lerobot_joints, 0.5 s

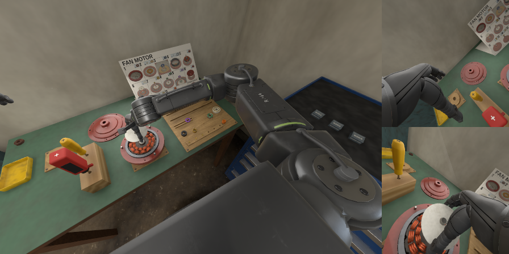R joints 84 27 -96 112 45 -63 85, 495 38 130, -2 21 -98, 96 26 4, 81, tips 13 -19 99, 17 79 106, 2 79 105, -10 96 98, -24 95 81. L joints 147 61 -128 114 91 -67 49, 502 271 347, 0 0 -100, -100 0 0, 81, tips 13 10 103, 18 -89 104, 3 -90 105, -11 -90 102, -24 -88 86. Torso joints 711. Base. Camera 120 -33 565, 53 -27 -80, -46 -89 0
{"right_j1.pos": 84.3, "right_j2.pos": 27.1, "right_j3.pos": -96.0, "right_j4.pos": 112.1, "right_j5.pos": 44.9, "right_j6.pos": -63.4, "right_j7.pos": 85.4, "right_grip.pos": 100, "right_thumb_x.pos": 13.0, "right_thumb_y.pos": -19.1, "right_thumb_z.pos": 99.1, "right_index_x.pos": 17.5, "right_index_y.pos": 78.7, "right_index_z.pos": 106.0, "right_middle_x.pos": 2.3, "right_middle_y.pos": 78.5, "right_middle_z.pos": 105.1, "right_ring_x.pos": -10.4, "right_ring_y.pos": 96.5, "right_ring_z.pos": 98.4, "right_little_x.pos": -23.8, "right_little_y.pos": 94.6, "right_little_z.pos": 80.9, "left_j1.pos": 147.1, "left_j2.pos": 60.8, "left_j3.pos": -128.2, "left_j4.pos": 113.5, "left_j5.pos": 90.9, "left_j6.pos": -67.5, "left_j7.pos": 49.3, "left_grip.pos": 100, "left_thumb_x.pos": 12.7, "left_thumb_y.pos": 10.3, "left_thumb_z.pos": 103.3, "left_index_x.pos": 17.7, "left_index_y.pos": -89.1, "left_index_z.pos": 104.2, "left_middle_x.pos": 3.3, "left_middle_y.pos": -89.6, "left_middle_z.pos": 105.2, "left_ring_x.pos": -10.5, "left_ring_y.pos": -90.1, "left_ring_z.pos": 102.1, "left_little_x.pos": -23.7, "left_little_y.pos": -87.9, "left_little_z.pos": 85.7, "t1.pos": 710.8, "forward.pos": 0.0, "left.pos": 0.0, "turn_left.pos": 0.0}

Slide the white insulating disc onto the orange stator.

{"right_j1.pos": 80.8, "right_j2.pos": 26.8, "right_j3.pos": -97.5, "right_j4.pos": 110.8, "right_j5.pos": 40.4, "right_j6.pos": -61.8, "right_j7.pos": 86.3, "right_grip.pos": 100, "right_thumb_x.pos": 12.5, "right_thumb_y.pos": -17.7, "right_thumb_z.pos": 99.6, "right_index_x.pos": 17.8, "right_index_y.pos": 77.0, "right_index_z.pos": 106.4, "right_middle_x.pos": 2.4, "right_middle_y.pos": 76.5, "right_middle_z.pos": 105.0, "right_ring_x.pos": -10.4, "right_ring_y.pos": 96.3, "right_ring_z.pos": 98.5, "right_little_x.pos": -23.8, "right_little_y.pos": 94.7, "right_little_z.pos": 81.0, "left_j1.pos": 147.1, "left_j2.pos": 60.8, "left_j3.pos": -128.2, "left_j4.pos": 113.5, "left_j5.pos": 90.9, "left_j6.pos": -67.5, "left_j7.pos": 49.3, "left_grip.pos": 100, "left_thumb_x.pos": 12.7, "left_thumb_y.pos": 10.3, "left_thumb_z.pos": 103.3, "left_index_x.pos": 17.7, "left_index_y.pos": -89.1, "left_index_z.pos": 104.2, "left_middle_x.pos": 3.3, "left_middle_y.pos": -89.6, "left_middle_z.pos": 105.2, "left_ring_x.pos": -10.5, "left_ring_y.pos": -90.1, "left_ring_z.pos": 102.1, "left_little_x.pos": -23.7, "left_little_y.pos": -87.9, "left_little_z.pos": 85.7, "t1.pos": 710.8, "forward.pos": 0.0, "left.pos": 0.0, "turn_left.pos": 0.0}
